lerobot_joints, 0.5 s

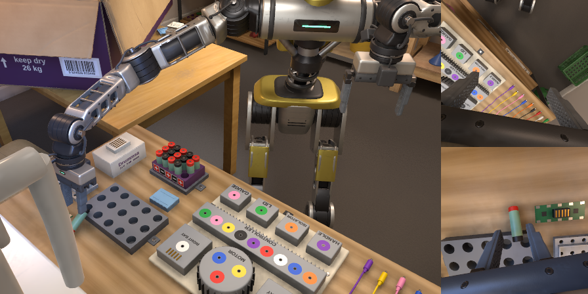R joints 56 56 -45 45 -116 79 11, 505 -578 78, 14 -7 -99, -47 -88 0, 38. L joints 111 33 -89 105 110 -97 74, 392 99 322, 0 0 -100, 0 100 0, 110. Torso joints 420. Base. Camera 1165 -178 797, -79 -5 -62, -8 100 1
{"right_j1.pos": 55.7, "right_j2.pos": 55.7, "right_j3.pos": -45.2, "right_j4.pos": 45.4, "right_j5.pos": -115.6, "right_j6.pos": 78.6, "right_j7.pos": 10.9, "right_grip.pos": 34, "left_j1.pos": 111.1, "left_j2.pos": 32.9, "left_j3.pos": -89.1, "left_j4.pos": 105.1, "left_j5.pos": 110.4, "left_j6.pos": -97.1, "left_j7.pos": 73.7, "left_grip.pos": 100, "t1.pos": 420.1, "forward.pos": 0.0, "left.pos": 0.0, "turn_left.pos": 0.0}

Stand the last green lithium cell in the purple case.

{"right_j1.pos": 55.3, "right_j2.pos": 54.5, "right_j3.pos": -45.4, "right_j4.pos": 43.3, "right_j5.pos": -116.1, "right_j6.pos": 76.8, "right_j7.pos": 12.9, "right_grip.pos": 34, "left_j1.pos": 111.1, "left_j2.pos": 32.9, "left_j3.pos": -89.1, "left_j4.pos": 105.1, "left_j5.pos": 110.4, "left_j6.pos": -97.1, "left_j7.pos": 73.7, "left_grip.pos": 100, "t1.pos": 420.1, "forward.pos": 0.0, "left.pos": 0.0, "turn_left.pos": 0.0}
